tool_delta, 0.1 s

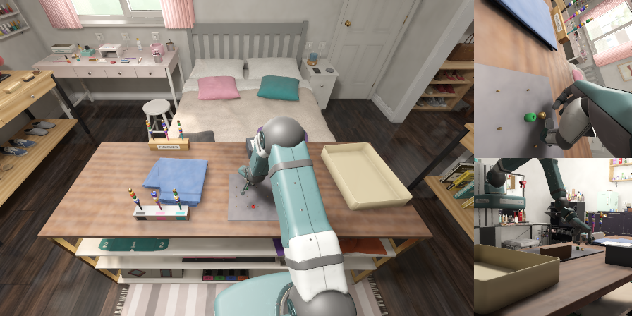R 57 826 653, 28 94 20, -56 0 83, 12, tips 17 28 106, 18 66 107, 6 43 74. Base. Head -8 47. Camera 1680, 0 72 70, 100 0 0

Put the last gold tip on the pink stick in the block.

R504500515500500500501t500500500i500500500m500500500 B500500500
